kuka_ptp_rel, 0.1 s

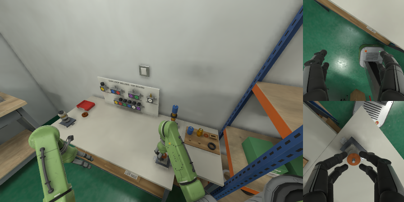R joints -12 -35 82 65 123 144 27, 422 -126 99, 0 0 -100, -30 95 0, 28, tips 18 -22 147, 18 22 147, -18 22 146, -18 -22 146. L joints 27 -36 95 59 74 -163 137, 394 354 167, 0 0 -100, 0 -100 0, 126, tips 18 74 147, 18 -74 147, -18 -74 147, -18 74 147. Torso joints 735. Base. Camera 118 -10 774, 78 -9 -62, -12 -99 0

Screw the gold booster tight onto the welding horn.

R: PTP_REL {A1 0.79, A2 -0.19, A3 1.89, A4 -1.46, A5 -0.44, A6 0.56, A7 -3.72}
R: GRIP(31.5)
